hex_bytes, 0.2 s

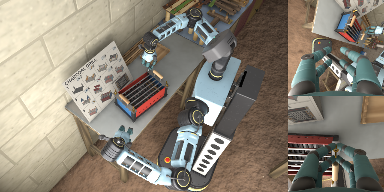R 66 1195 1037, 0 100 0, 69 0 72, 0, tips 18 -7 130, 19 8 130, -19 5 130, -19 -6 130. L -51 1057 496, 18 77 62, 22 -64 74, 20, tips 19 18 131, 19 -18 131, -19 -18 131, -19 18 131. Base. Camera 2157, 2 83 56, 100 -3 0

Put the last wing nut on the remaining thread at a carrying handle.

7FE8068138068247E3FFF800800800800800800800800800800800800800800800800800800D1E800800800800800800800800800800800800800800800
